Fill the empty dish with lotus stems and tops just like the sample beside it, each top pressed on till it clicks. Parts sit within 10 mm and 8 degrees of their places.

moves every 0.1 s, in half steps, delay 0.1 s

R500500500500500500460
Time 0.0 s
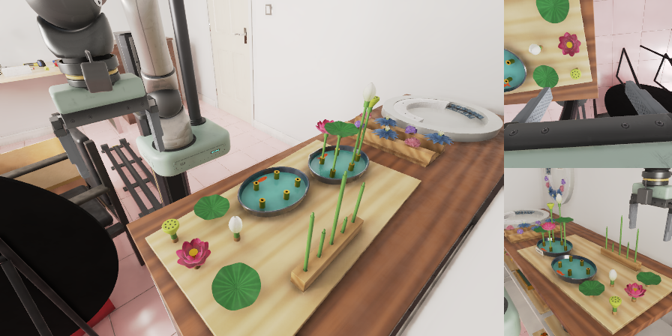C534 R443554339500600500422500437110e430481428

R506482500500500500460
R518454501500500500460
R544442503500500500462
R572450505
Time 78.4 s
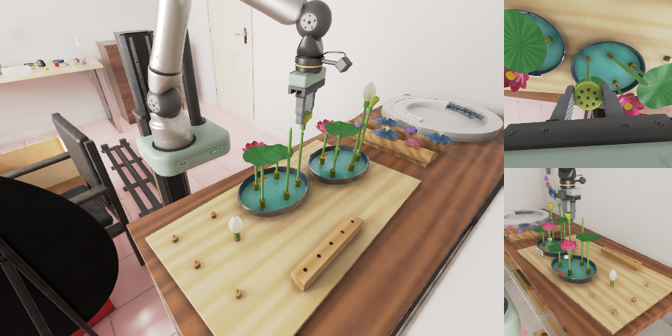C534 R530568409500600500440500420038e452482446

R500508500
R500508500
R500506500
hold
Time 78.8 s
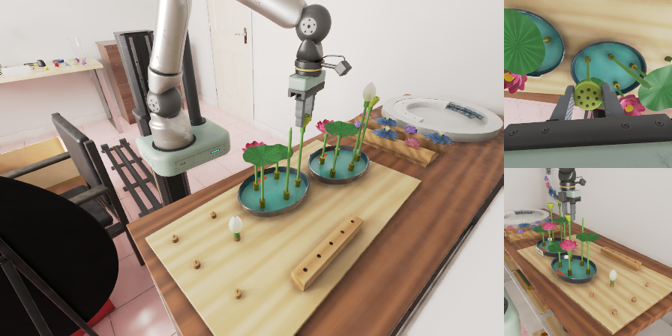C534 R530570409500600500440500420038e453482446

hold
R500500500500500500513
hold
hold
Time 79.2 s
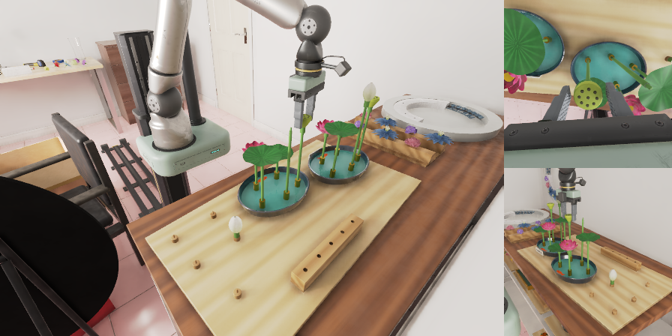C534 R530570410500600500440500420051e453482446

hold
R500498500
R500488500
R500476500
R500470500
R500470500
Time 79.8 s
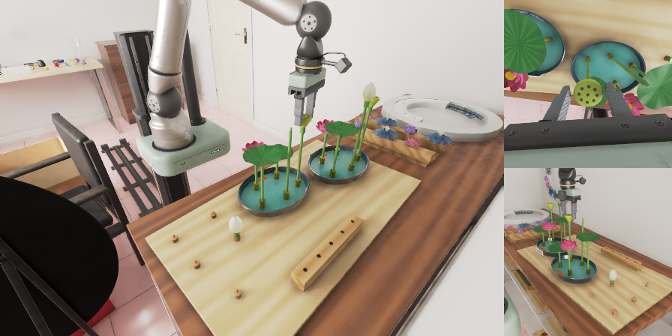C534 R530568410500600500440500420051e452481446

R500480500
hold
hold
hold
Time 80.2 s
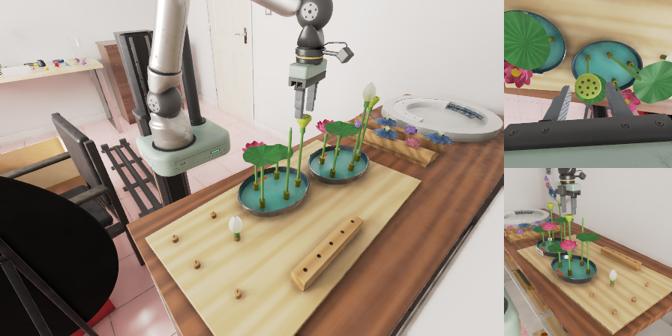C534 R530563410500600500440500420051e451481447

R500500500500500500460
R500500500500500500460
R500500500500500500463
hold
hold
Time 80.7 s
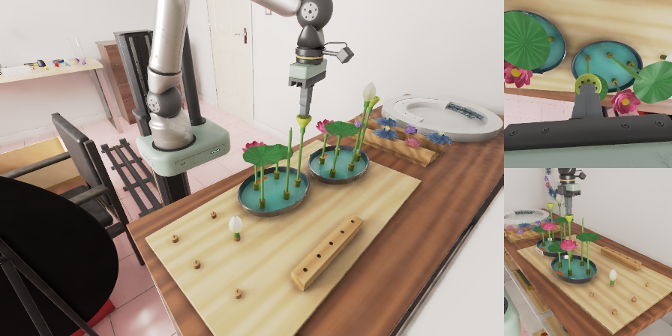C534 R530563410500600500440500420000e451481447

hold
R500504500
R500512500
R500518500
R500518500
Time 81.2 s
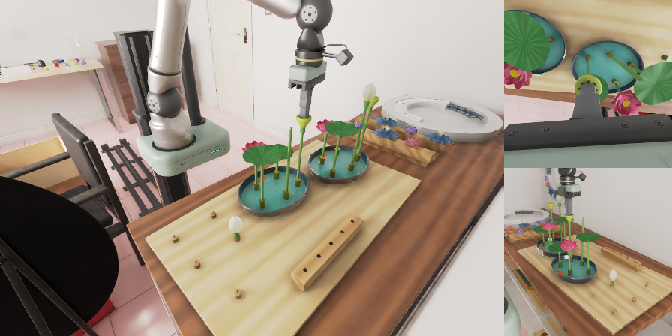C534 R530565409500600500440500420000e452481447

R500524500
R500532500
R500534500
hold
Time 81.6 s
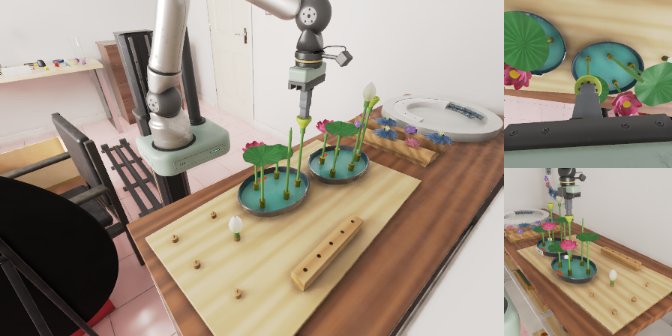C534 R530565409501600500440500420000e452481446

hold
R498516500
R498500500
R500490500
R500482502
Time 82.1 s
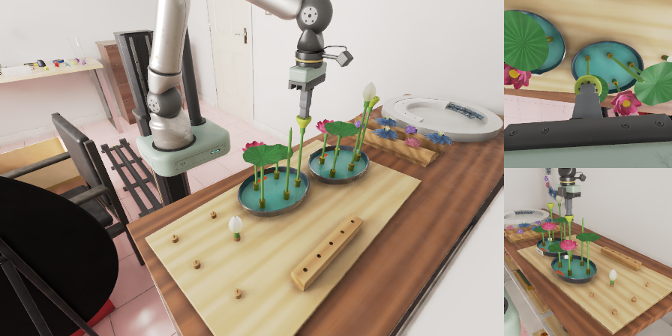C534 R530565409500600500440500420000e452481446

R500486500
hold
hold
hold
R475490488500500500540
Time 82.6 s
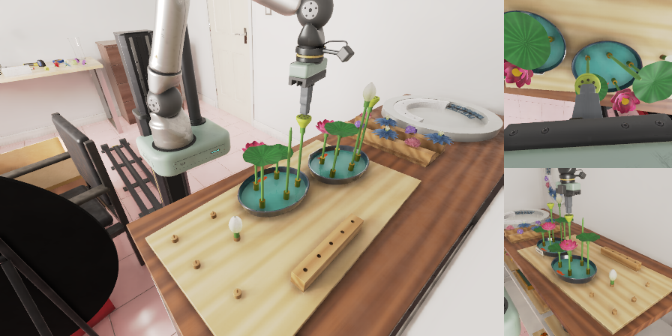C534 R530563409500600500440500420000e451481447

R446482474500500500540
R422490462500500500538
R413508456
R408516445
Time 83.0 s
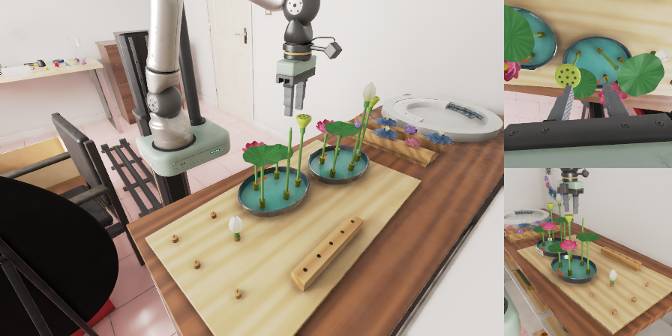C534 R520560404500600500440500420043e444479448

R410516440
R418516434
R425518427
R438520415
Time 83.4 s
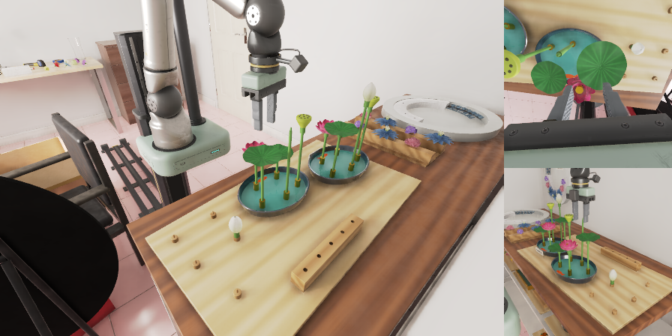C534 R501564391500600500440500420043e437477448

R448524410
R458540413
R463558421
R472576436e536522450
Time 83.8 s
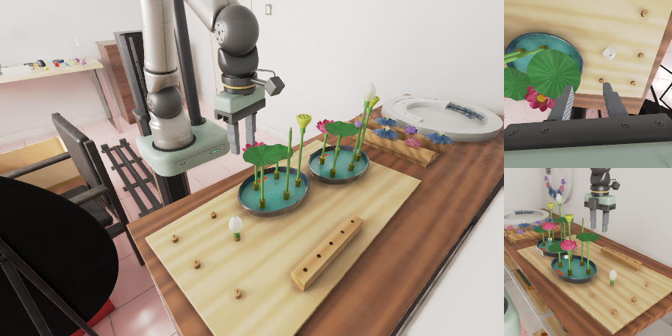C534 R489570372500600501440500420043e440479440

R479590450
R488600467
R491602479
R497590492
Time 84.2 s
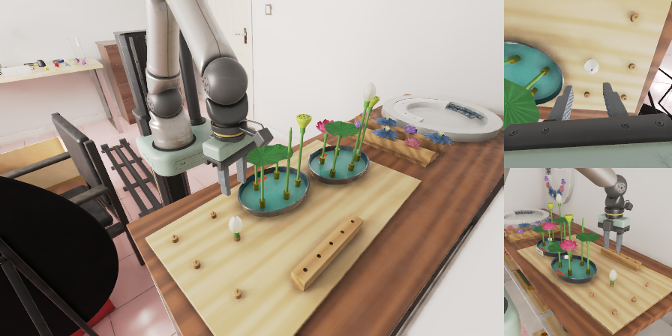C534 R485589361500600501440500420043e447485429

R498572498
R498540500
hold
hold
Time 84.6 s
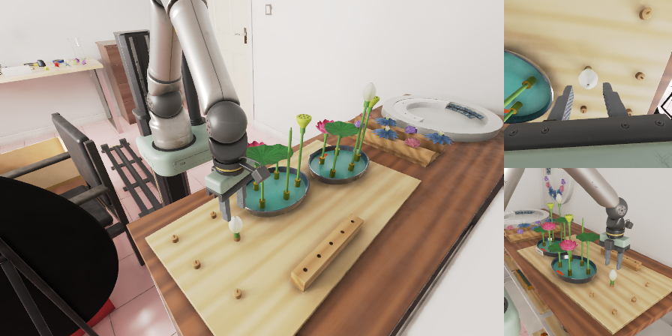C534 R484605359500600500440500420043e452489422

hold
hold
R500528500
R500558498
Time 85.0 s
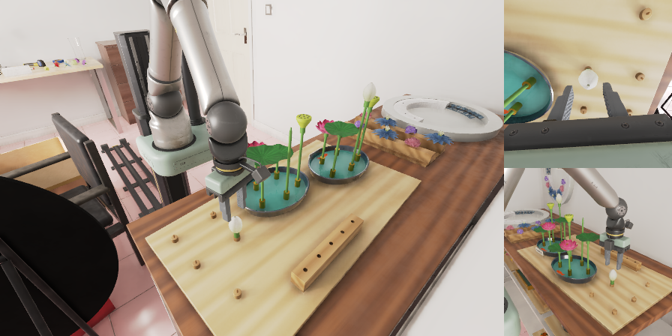C534 R484607359500600500440500420043e452490421

R500566498
R500552500
R500530502
hold
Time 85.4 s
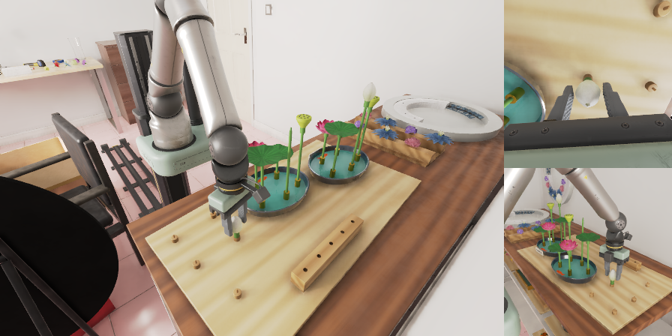C534 R484618359500600500440500420043e456494416

R500500500
hold
R500500498500500500487
R500500500
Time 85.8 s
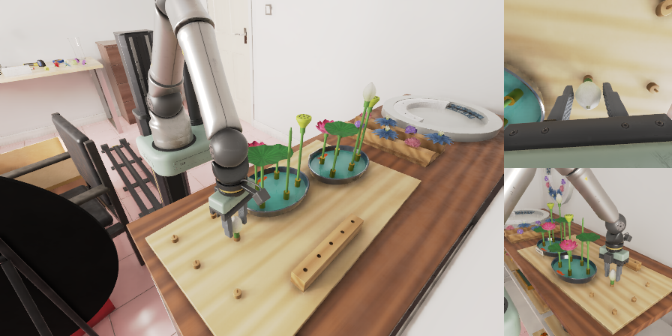C534 R484618359500600500440500420043e456495416

hold
hold
hold
hold
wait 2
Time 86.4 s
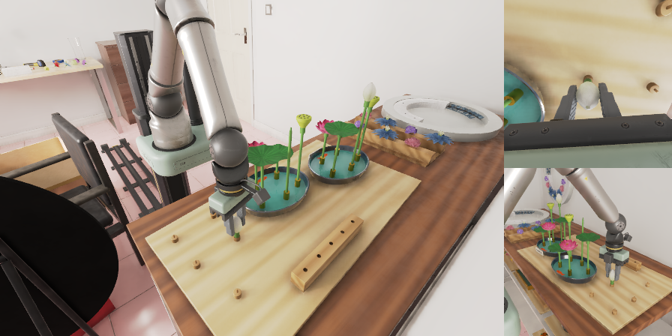C534 R484618359500600500440500420031e456495416

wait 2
R500478500
R500452500
R502426500
R504412502
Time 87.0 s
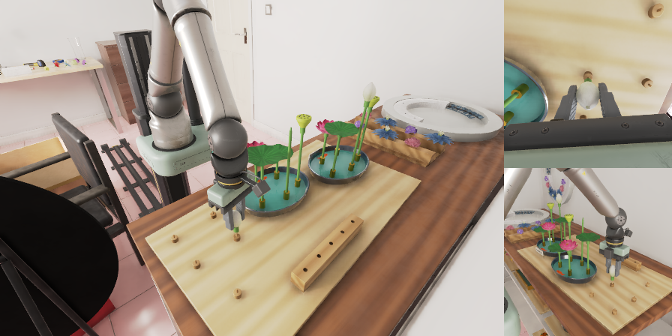C534 R484609359500600500440500420031e453491420

R506404506
R509400509
R515402511
R521404516
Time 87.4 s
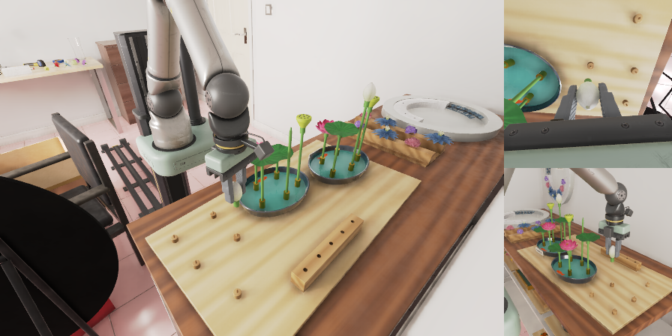C534 R486590361500600500440500420031e448485427

R528408524
R536412531
R545424539
R555436546
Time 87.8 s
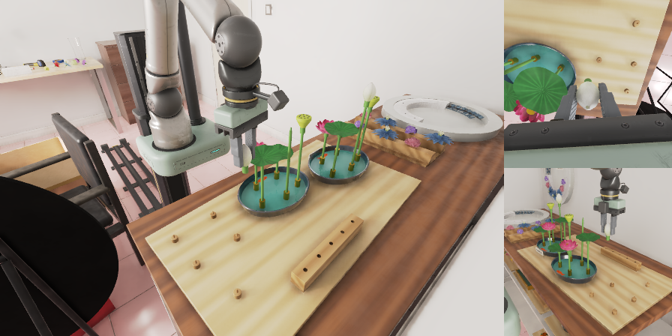C534 R493570367500600500440500420031e444481436

R566450555
R570462559
R574468561
R572472561
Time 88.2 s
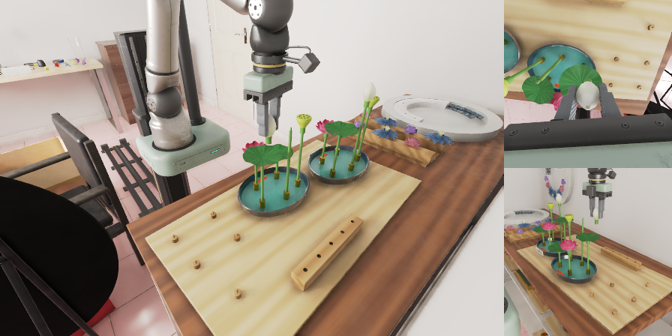C534 R507559379500600500440500420031e444480441

R562476553
R549482542
R527490522
R510498507
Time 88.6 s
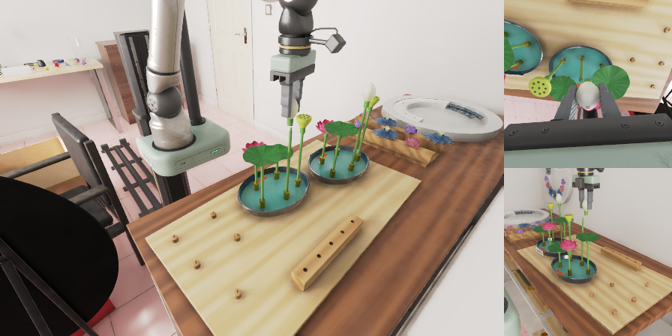C534 R519554390500600500440500420031e448480443

R500500500
hold
hold
R500506506504500498500
R501512514508500499500
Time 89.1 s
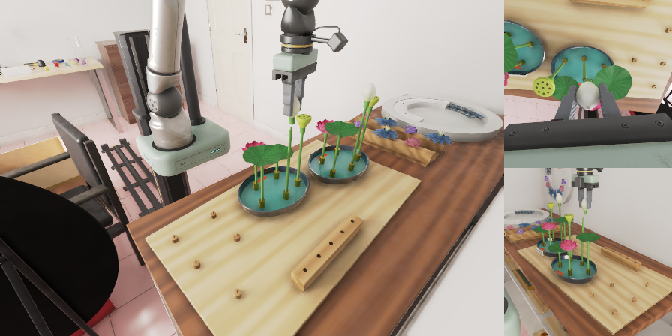C534 R519554390500600500440500420031e448480443

R501514512506500498500
R500512504
R500508500
R500506500
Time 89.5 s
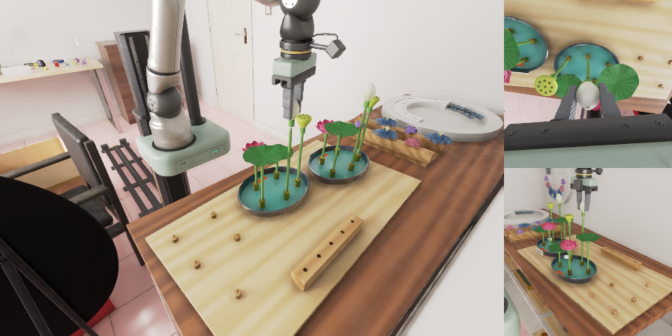C534 R519557392501600504440504420031e448480443

R500506500
R500506500
R502506504498500500500
R502506506
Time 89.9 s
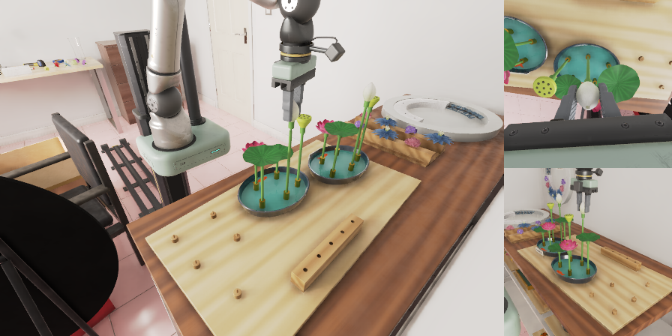C534 R519558392501600504440504420031e448481443

R501504508496500502500
R502504506496500502500
R502502506
R500502506498500500500
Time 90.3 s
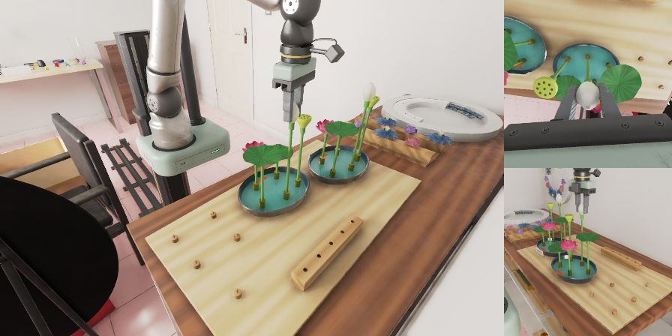C534 R520559394500600501440501420031e448480444

hold
hold
R500500500
hold
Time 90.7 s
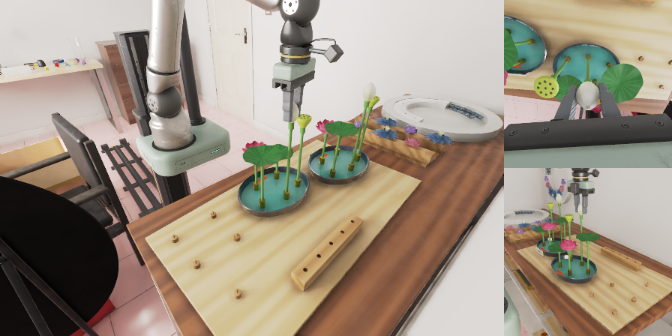C534 R520560394500600501440500420031e447480445

R502500500500500500512
hold
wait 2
R498498500
R498480500
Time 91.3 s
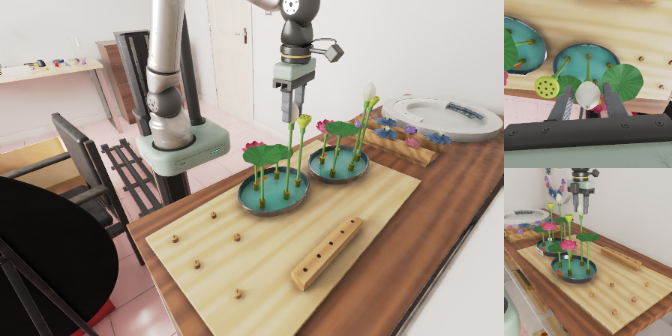C534 R520560395500600500440500420043e448480445

R500460500
R500448500
R500450500
R500468500
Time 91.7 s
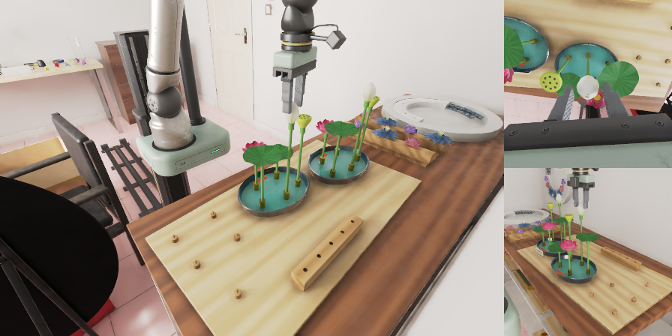C534 R520552395500600500440501420043e446479445

hold
R500500500
hold
R500500500500500500460
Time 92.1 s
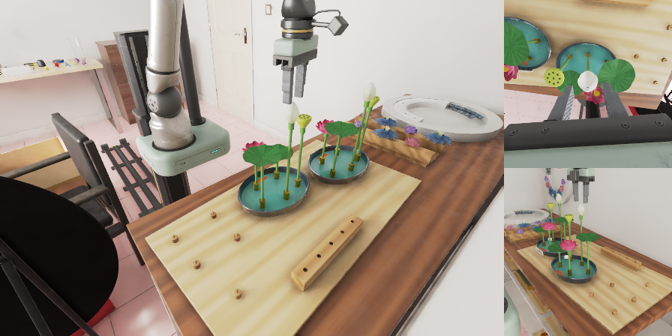C534 R520548395500600500440500420043e446479446

R500500500500500500460
R500500500500500500468
hold
R500502500
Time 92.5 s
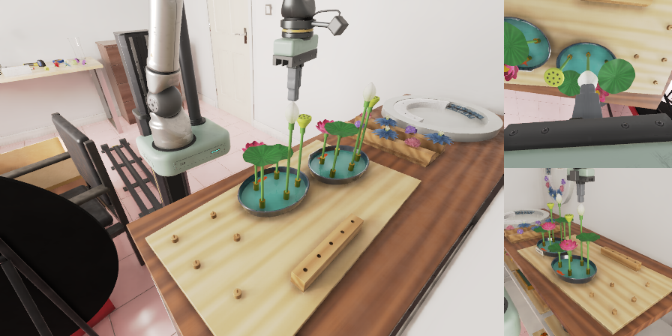C534 R520548395500600500440501420000e446479446

R500508500
R500514500
R500518500
R500520500
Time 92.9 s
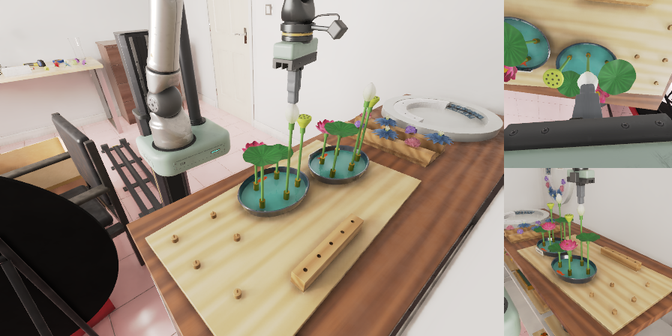C534 R520550395500600500440501420000e446479445

R500528500
R500534500500500502500
hold
hold
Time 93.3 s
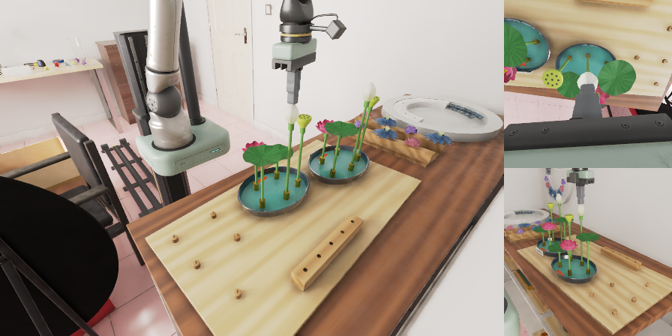C534 R520550395501600499440500420000e446479446

hold
R500516500
R500500500
R502490500
R500482500
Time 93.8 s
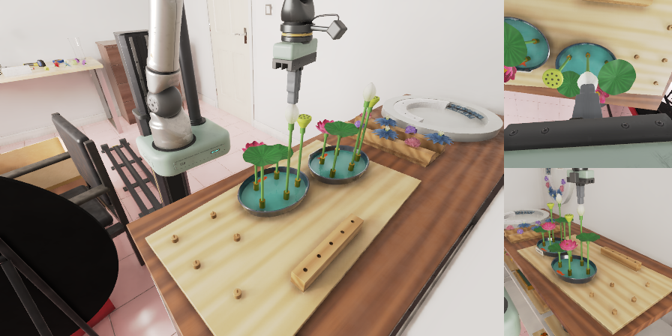C534 R520550395500600500440500420000e446479446

R500486500
hold
hold
hold
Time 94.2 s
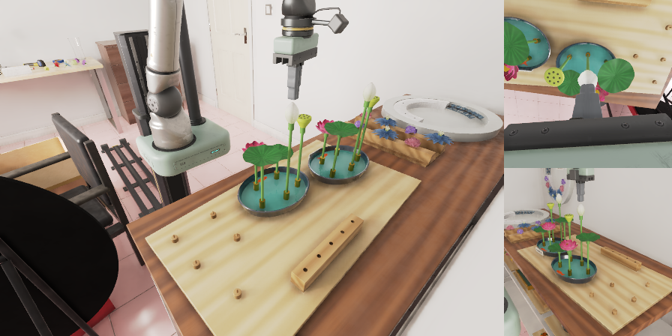C534 R520547395500600500440500420000e446479446

R484482503500500500540
R463462507500500500540
R439458514500500500540
R425464519500500500540
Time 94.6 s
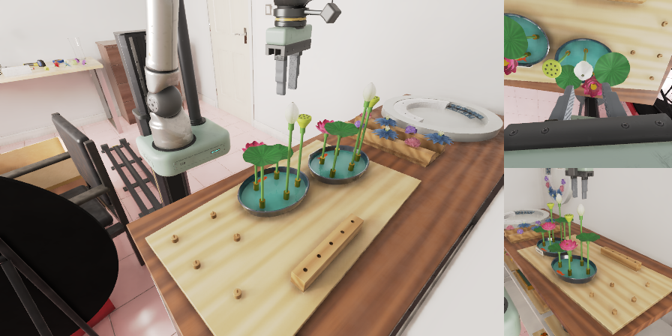C534 R514542396500600500440500420053e442478447

R414468520500500500540
R412470520500500500529
R414470520
R417470518
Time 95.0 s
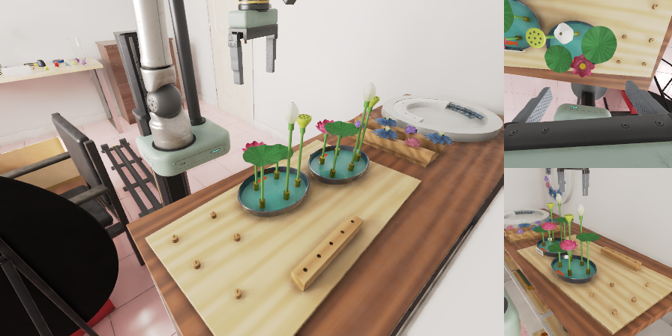C534 R496535400501600500440500420110e427474456

R425474517
R439480514
R465490508
hold
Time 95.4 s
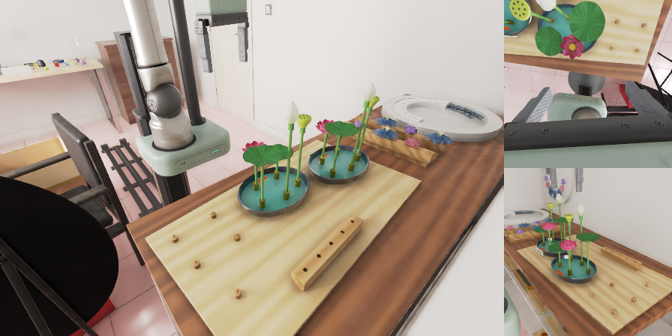C534 R481530403501600500440500420110e415474464

hold
R500500500
hold
hold
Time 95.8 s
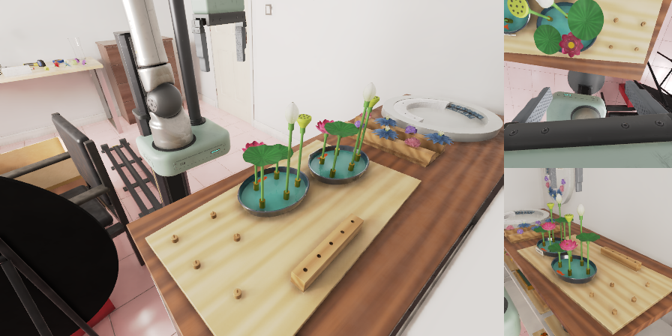C534 R480530403500600500440500420110e414474465

hold
hold
hold
hold
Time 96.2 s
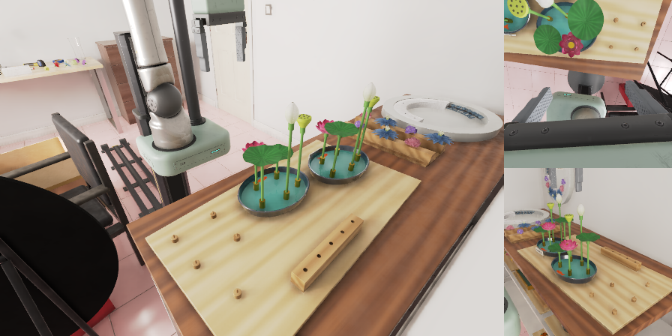C534 R480530403500600500440500420110e414474465

hold
hold
hold
hold
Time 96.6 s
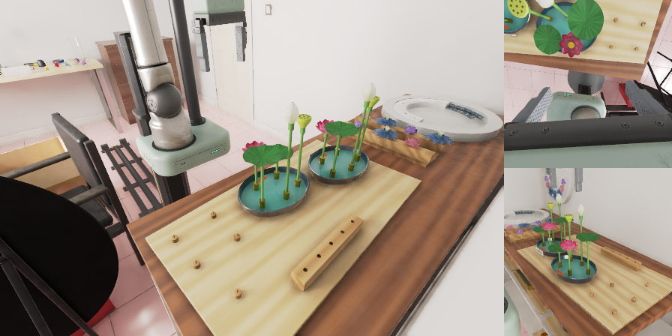C534 R480530403500600500440500420110e414474465

done
